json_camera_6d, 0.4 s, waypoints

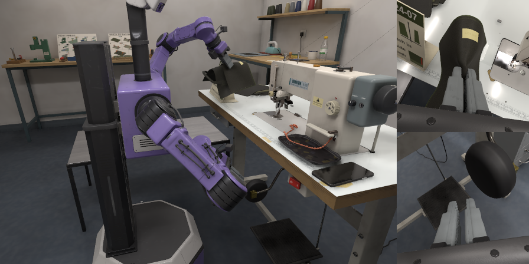R 169 196 1013, 75 65 7, -23 37 -90, 13. L 143 -316 1159, 57 57 59, 52 31 -80, 8. Base. Camera 1127, -1 -93 -38
{"right": {"position": [0.169, 0.196, 1.013], "rotation": [0.615, -0.660, -0.431, -0.235, 0.369, -0.899], "gripper": 0.013}, "left": {"position": [0.143, -0.316, 1.159], "rotation": [0.635, -0.763, 0.119, 0.521, 0.309, -0.796], "gripper": 0.008}, "base": [0.000, 0.000, 0.000]}

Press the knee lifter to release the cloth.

{"right": {"position": [0.169, 0.196, 1.013], "rotation": [0.615, -0.660, -0.431, -0.234, 0.369, -0.899], "gripper": 0.013}, "left": {"position": [0.077, -0.330, 1.159], "rotation": [0.495, -0.821, 0.285, 0.750, 0.238, -0.617], "gripper": 0.006}, "base": [0.000, 0.000, 0.000]}
